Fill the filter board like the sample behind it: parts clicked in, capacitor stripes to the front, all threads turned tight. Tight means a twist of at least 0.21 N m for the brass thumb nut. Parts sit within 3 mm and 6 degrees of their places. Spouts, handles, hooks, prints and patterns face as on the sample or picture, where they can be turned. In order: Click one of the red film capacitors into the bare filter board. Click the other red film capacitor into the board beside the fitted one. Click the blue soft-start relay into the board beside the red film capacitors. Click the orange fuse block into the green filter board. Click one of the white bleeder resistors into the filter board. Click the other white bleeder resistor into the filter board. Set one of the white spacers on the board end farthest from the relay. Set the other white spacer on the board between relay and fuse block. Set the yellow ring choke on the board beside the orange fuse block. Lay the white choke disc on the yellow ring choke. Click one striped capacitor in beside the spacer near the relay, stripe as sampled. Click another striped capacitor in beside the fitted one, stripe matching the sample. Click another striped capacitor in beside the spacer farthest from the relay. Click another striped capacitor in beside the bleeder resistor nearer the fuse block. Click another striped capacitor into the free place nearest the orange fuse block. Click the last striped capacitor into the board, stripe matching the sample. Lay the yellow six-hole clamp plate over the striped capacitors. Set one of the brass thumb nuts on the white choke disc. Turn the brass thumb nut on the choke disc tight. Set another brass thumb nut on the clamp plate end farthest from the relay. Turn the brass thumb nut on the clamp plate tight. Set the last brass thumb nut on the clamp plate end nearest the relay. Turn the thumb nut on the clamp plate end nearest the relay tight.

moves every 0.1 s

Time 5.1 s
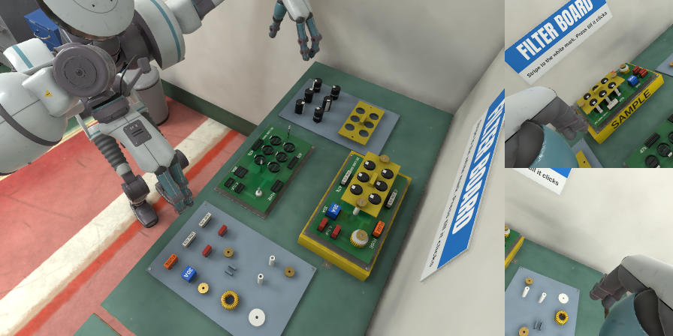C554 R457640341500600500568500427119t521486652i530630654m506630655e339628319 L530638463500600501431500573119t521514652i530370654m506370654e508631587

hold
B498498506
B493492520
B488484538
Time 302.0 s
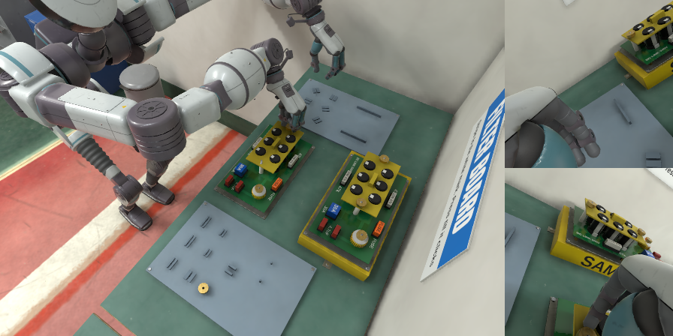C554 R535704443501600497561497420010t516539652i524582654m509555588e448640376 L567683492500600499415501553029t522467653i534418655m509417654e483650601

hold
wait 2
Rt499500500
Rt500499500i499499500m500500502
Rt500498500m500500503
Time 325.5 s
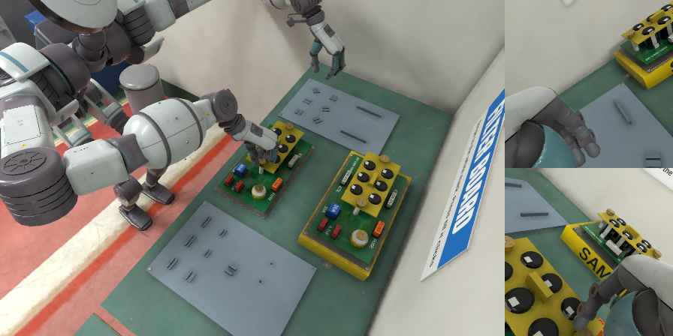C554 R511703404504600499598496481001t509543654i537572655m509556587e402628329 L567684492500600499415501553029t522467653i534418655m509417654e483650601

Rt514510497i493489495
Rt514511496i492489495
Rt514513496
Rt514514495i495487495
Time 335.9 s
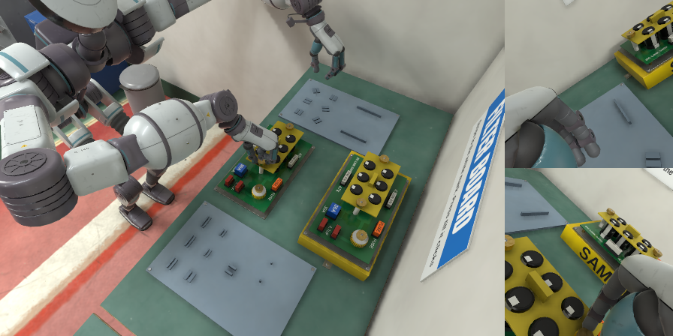C554 R511703404504600499598496481011t521536654i524578655m509556587e402628329 L567684492500600499415501553029t522467653i534418655m509417654e483650601

Rt501496500i499505500
Rt498497499i502503499
Rt492500500i508500500
Rt486505500i514496500
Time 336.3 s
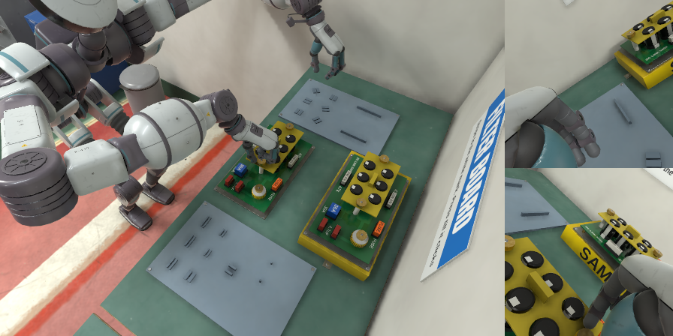C554 R511703404504600499598496481016t519533653i527582655m509556587e402628329 L567684492500600499415501553029t522467653i534418655m509417654e483650601

Rt485509500i515492500
Rt490509499i509491499
Rt500511499i501490498
Rt508513499i494487497
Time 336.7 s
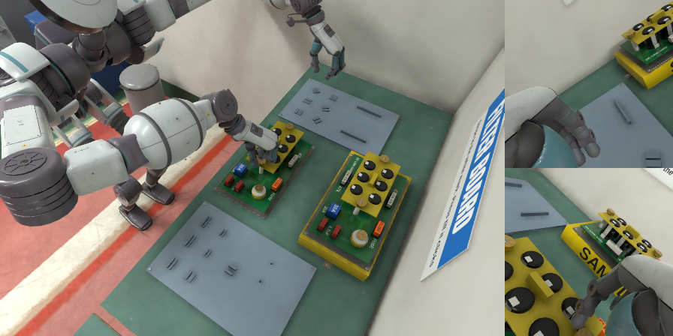C554 R511703404504600499598496481001t505543653i541572654m509556587e402628329 L567684492500600499415501553029t522467653i534418655m509417654e483650601

Rt512514498i493486496
Rt513509499i494490497
R500501500t513508499
Rt514508499i494490496
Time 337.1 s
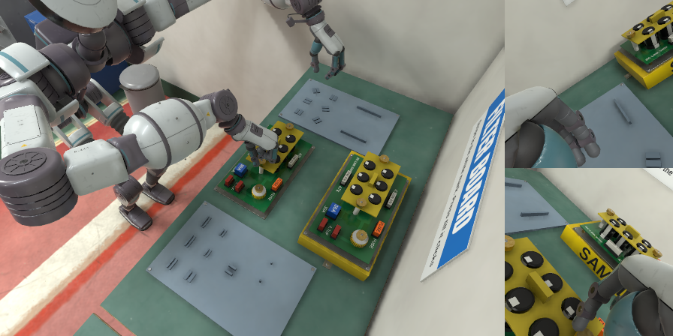C554 R511703404504600499598496481000t507544653i538571655m509556587e402628329 L567684492500600499415501553029t522467653i534418655m509417654e483650601

Rt514509498i493490496
Rt515510497i492490495
Rt515512496i492489495
Rt515513496i494488495
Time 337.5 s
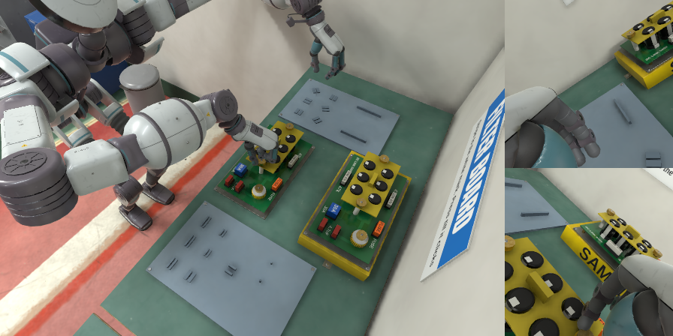C554 R511703404504600499598496481007t513539653i530576655m509556587e402628329 L567684492500600499415501553029t522467653i534418655m509417654e483650601

Rt514515495i496486495
Rt512516495
Rt504499500i497501500
Rt502496500i499504500
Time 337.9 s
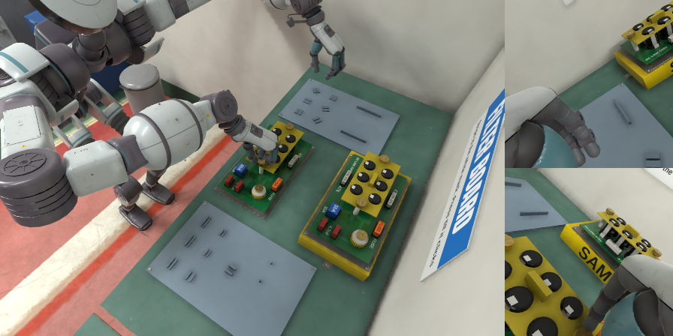C554 R511703404504600499598496481011t521536653i524579655m509556587e402628329 L567684492500600499415501553029t522467653i534418655m509417654e483650601

Rt500496500i501504500
Rt495499500i506502500
Rt488503500i512498500
Rt484507500i515493500
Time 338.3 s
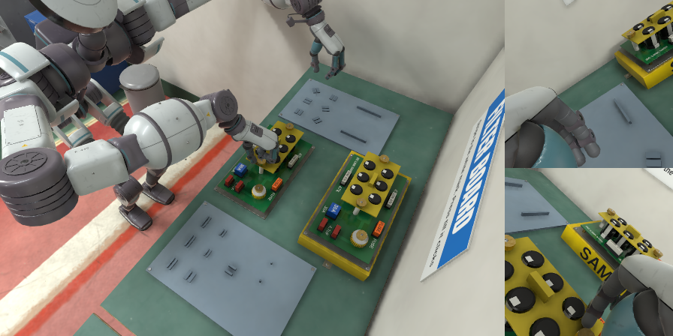C554 R511703404503600499598496481015t516534654i530582655m509556587e402628329 L567684492500600499415501553029t522467653i534418655m509417654e483650601

Rt487509499i512492499
Rt496510499i504491499
Rt506512499i497488498
Rt511514499i492485496
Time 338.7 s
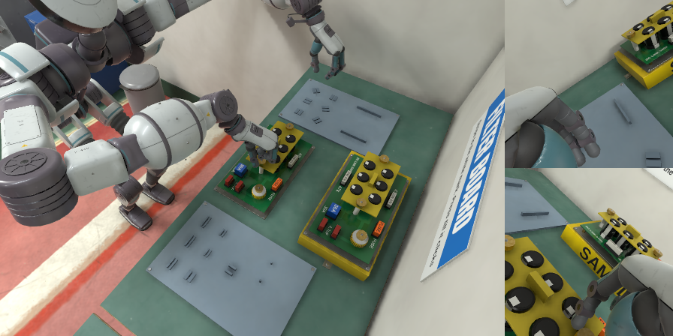C554 R511703404503600499598496481000t505544653i540571654m509556587e402628329 L567684492500600499415501553029t522467653i534418655m509417654e483650601

Rt513509500i493489497
Rt513509499i494490496
Rt513509499i494490496
Rt513510497i494489495
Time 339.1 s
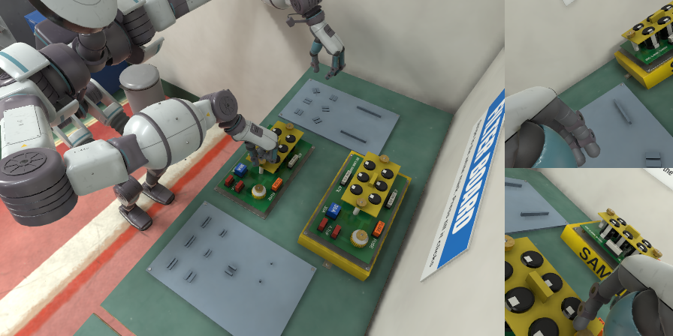C554 R511703404504600499598496481002t509542654i537573655m509556587e402628329 L567684492500600499415501553029t522467653i534418655m509417654e483650601

Rt513511497i493489495
Rt513512496i493488495
Rt513514496i494487495
Rt512515495i496486495
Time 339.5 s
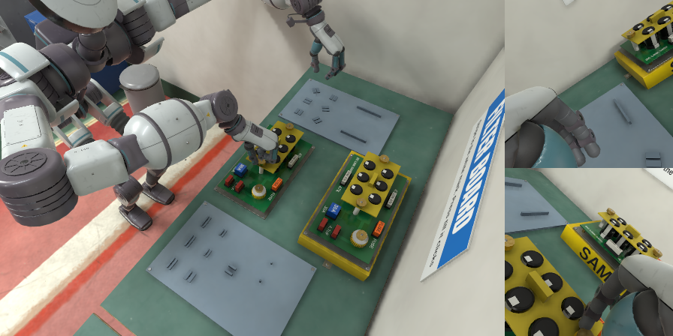C554 R511703404503600499598496481008t517538654i528577655m509556587e402628329 L567684492500600499415501553029t522467653i534418655m509417654e483650601

Rt510516495i497486495
Rt503500499i497501499
Rt502497499i499503499
Rt500496500i500505500
